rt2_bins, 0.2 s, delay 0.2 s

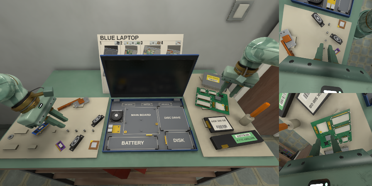R 533 -411 91, -1 1 -100, 46 89 1, 34. L 393 294 84, 0 -40 -92, -100 1 -1, 16. Base. Head -1 47. Camera 151 0 508, 68 -1 -73, -1 -100 0

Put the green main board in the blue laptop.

0 130 128 122 127 129 131 177 128 128 128 128 128 128 218 128 128 128 128 128
